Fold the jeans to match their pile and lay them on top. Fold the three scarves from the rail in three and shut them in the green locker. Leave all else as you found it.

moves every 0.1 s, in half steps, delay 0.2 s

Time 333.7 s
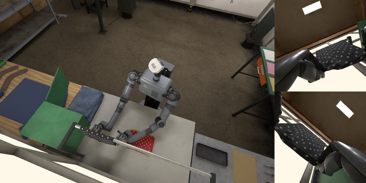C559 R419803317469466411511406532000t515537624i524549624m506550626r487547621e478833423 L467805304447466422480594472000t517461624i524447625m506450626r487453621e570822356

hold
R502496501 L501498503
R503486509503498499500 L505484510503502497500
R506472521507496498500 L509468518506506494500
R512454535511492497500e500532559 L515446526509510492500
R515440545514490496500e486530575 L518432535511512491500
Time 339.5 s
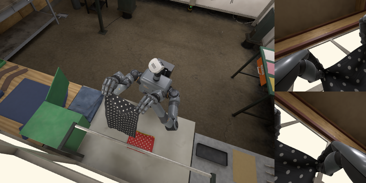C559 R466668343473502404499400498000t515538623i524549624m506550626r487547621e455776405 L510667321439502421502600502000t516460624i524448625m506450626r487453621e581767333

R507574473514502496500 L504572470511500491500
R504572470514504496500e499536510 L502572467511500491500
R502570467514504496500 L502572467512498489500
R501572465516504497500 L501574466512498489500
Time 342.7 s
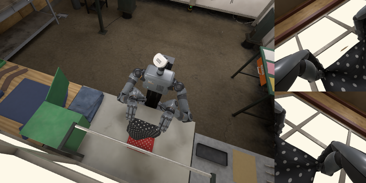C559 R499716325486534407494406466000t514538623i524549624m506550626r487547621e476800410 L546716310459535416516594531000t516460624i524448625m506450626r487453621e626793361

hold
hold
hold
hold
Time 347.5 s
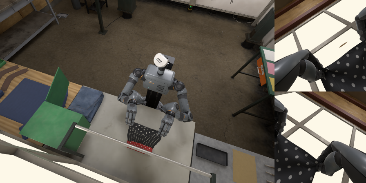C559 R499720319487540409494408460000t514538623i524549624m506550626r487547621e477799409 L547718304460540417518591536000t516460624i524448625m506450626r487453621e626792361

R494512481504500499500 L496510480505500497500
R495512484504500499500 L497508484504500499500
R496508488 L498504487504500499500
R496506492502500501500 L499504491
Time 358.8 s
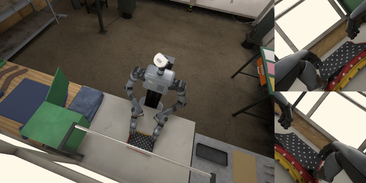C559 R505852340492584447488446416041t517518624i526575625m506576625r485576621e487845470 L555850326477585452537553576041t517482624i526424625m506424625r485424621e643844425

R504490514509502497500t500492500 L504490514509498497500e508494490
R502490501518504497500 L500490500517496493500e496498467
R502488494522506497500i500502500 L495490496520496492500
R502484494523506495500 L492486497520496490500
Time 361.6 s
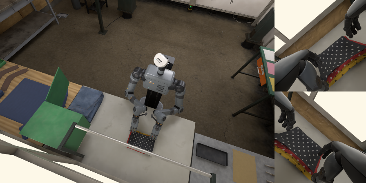C559 R509841346497599490475490404059t517509624i527584625m506585625r484584621e490842447 L554841332496599490534510593059t517491623i527416625m506415625r484415621e628842403

R497500489 L499498491 B494500502
R498500487 L497498489 B494500503
R494500485e491494489 L494500485 B493500503
R492498485 L493500483 B491500503
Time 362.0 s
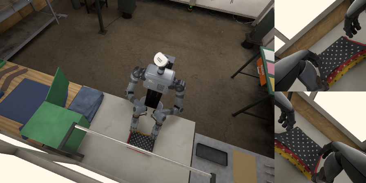C559 R509841346497599490475490404059t517509624i527584625m506585625r484584621e490841447 L554841332496599490534510593059t517491623i527416625m506415625r484415621e628841404

R490500484 L491500482 B490500503
R493500483 L490500484 B489500503
R492498480 L492500480 B489500503
R490500478 L490500478 B488500503
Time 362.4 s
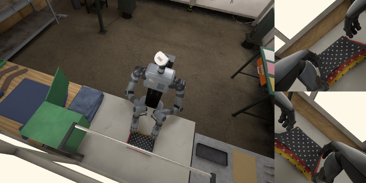C559 R509841346497600490475490404059t517509624i527584625m506585625r484584621e491840448 L554841332496599491534510594059t517491623i527416625m506415625r484415621e628841405

R489500477 L487500475 B487500504
R489500477 L487498475500502500500 B486500504
R489498475 L489498475 B486500504
R487500475 L487500475 B485500504
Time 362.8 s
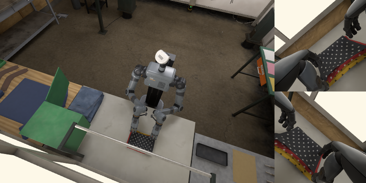C559 R509841346498600490476490404059t517509624i527584625m506585625r484584621e492838450 L554841332497599491533510594059t517491623i527416625m506415625r484415621e627839407

R486500472500502500500 L486500472 B485500505
R486500472 L486500472 B484500505
R489498471 L487500470 B484500505
R488500473 L485498470 B484500505
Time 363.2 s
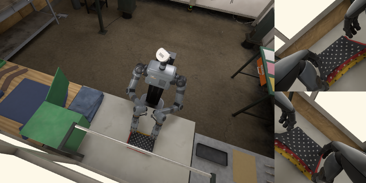C559 R509841346498600490476490404059t517509624i527584625m506585625r484584621e494836451 L554841332496600491534510594059t517491623i527416625m506415625r484415621e627837410

R486500472 L485498470 B484500506
R484502472 L485500470500502500500e492484479 B483499505
R485500470 L485500470 B483499505
R486498472500502500500 L484500472 B483499504
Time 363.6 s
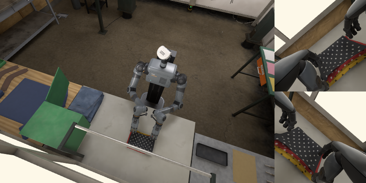C559 R509841346498600491476490403059t517509624i527584625m506585625r484584621e497833453 L555841332497600491533510594059t517491623i527416625m506415625r484415621e626834413

R483498473 L482500471 B483499504
R482500473 L480500470498502499500 B483499504
R482500473 L482500471 B484499503
R483500473498502499500 L482500473499502502500 B484499502
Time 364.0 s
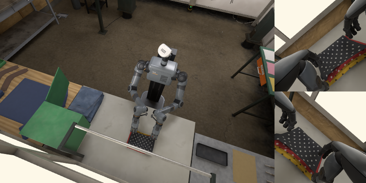C559 R510841346498600491476491403059t517509624i527584625m506585625r484584621e499830455 L555841332497600491533510594059t517491623i527416625m506415625r484415621e626831416

R483500473 L482500473 B485499501
R483500475499502502500 L483500473 B485499501
R485500476 L483500473500502500500 B485500501
R487500477500502500500 L485498476 B486500501
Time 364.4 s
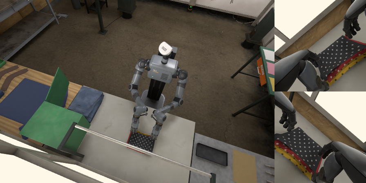C559 R510841346498600490476490403059t517509624i527584625m506585625r484584621e502827457 L555841332496600491533510594059t517491623i527416625m506415625r484415621e625827419

R488498479 L487498477 B487500501
R490498478 L489500475 B487500501
R490502478 L490500478 B488500501
R492500480 L492500480 B489500502
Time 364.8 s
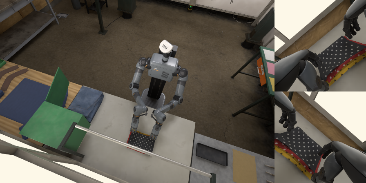C559 R509841346498600490475490404059t517509624i527584625m506585625r484584621e504823459 L554841333496600491534510594059t517491623i527416625m506415625r484415621e623823422

R493500483 L491500482 B490500502
R492500485 L490500484 B490500501
R492500487 L490498486498502499500 B491500501
R491500489 L491500489 B493500501
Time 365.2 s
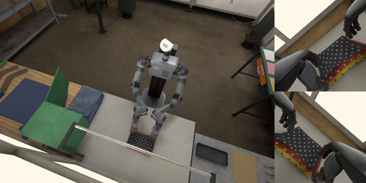C559 R509841346498600491476490404059t517509624i527584625m506585625r484584621e506820460 L555841332496600491533510594059t517491623i527416625m506415625r484415621e622820425

R493498489500502500500 L493500489 B494500500
R492500491 L496502488 B495500500
R494500494 L496500492 B496500500
R497500495 L497498495 B497500500
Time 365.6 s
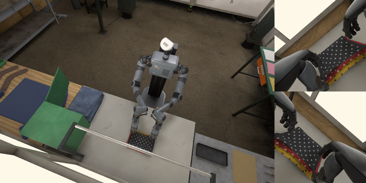C559 R509841347498600490476490403059t517509624i527584625m506585625r484584621e508818461 L554841333497599490534510594059t517491623i527416625m506415625r484415621e621817427

R499500497 B498500500
L501500498
hold
hold
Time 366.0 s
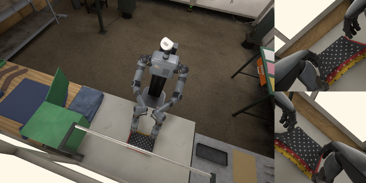C559 R509841347498600490475490404059t517509624i527584625m506585625r484584621e509817462 L554841333497599490534510594059t517491623i527416625m506415625r484415621e621816427

R500500500
hold
hold
R500508500 L500508500
R501516498502502501500 L499516497503498499500
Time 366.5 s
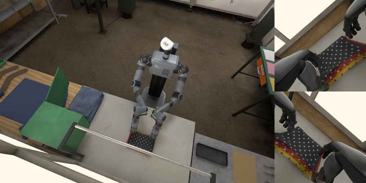C559 R509841347498600490475490404059t517509624i527584625m506585625r484584621e508817462 L554841333497599490534510594059t517491623i527416625m506415625r484415621e621816427

R501526496503502499500e497496497 L499526497
R502530494503502499500e491492497 L497530497503498499500
R499536497504502499500e497494497 L497536497504498499500
R499534496503502499500 L497534497504498499500e497494497
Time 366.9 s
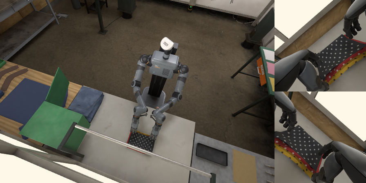C559 R509844346498600492474491404059t517509624i527584625m506585625r484584621e509816462 L554844332497600491533509594059t517491623i527416625m506415625r484415621e620816428

R502534494503502499500 L499534497503496499500e503492492
R504534495503504499500e504492493 L499532496503496499500e497492495
R501530496503502499500e497490495 L499530497
R496524499502502501500e499494496 L498526499503498499500
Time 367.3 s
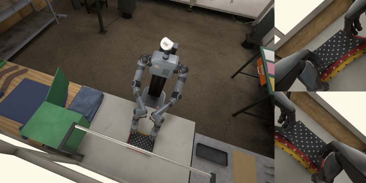C559 R509852345499600494473494404059t517509624i527584625m506585625r484584621e509815461 L553852332498600494531506595059t517491623i527416625m506415625r484415621e619815427

R500518500502502501500e503498497 L498518499
R503512499 L498512499502500501500
R501506498
hold
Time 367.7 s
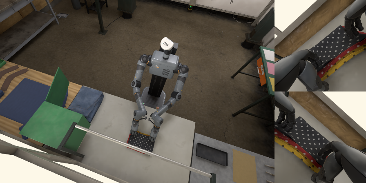C559 R509858345499600496471496404059t517509624i527584625m506585625r484584621e509814460 L553858331499600496530504595059t517491623i527416625m506415625r484415621e617814427

R500500500 L500500500
hold
hold
L500500500
R500502500 L500502500
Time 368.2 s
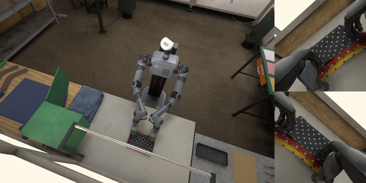C559 R509859344499600496471496404059t517509624i527584625m506585625r484584621e510814459 L553859331499600497530503595059t517491623i527416625m506415625r484415621e616814427

R499504502 L500504500
R499504502
R500504500 L500502500
R500504500 L500504500
R502504501 L500504500
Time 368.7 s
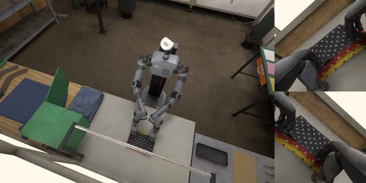C559 R509859345499600496471496404059t517509624i527584625m506585625r484584621e510814460 L553859331499600497530503595059t517491623i527416625m506415625r484415621e616814427

L499504502
R501504503501500498500 L501504504
R502504507 L503504509
R502502513 L504504514
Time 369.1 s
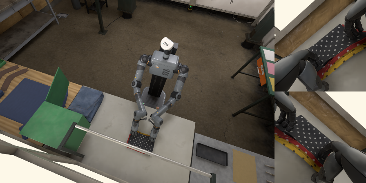C559 R509860345498600496471496404059t517509624i527584625m506585625r484584621e510814460 L553860331499600497530504595059t517491623i527416625m506415625r484415621e616814427

R504502518 L507504517
R508504521 L508504521
R507504523 L509504524m500501500
R508504528 L510504528
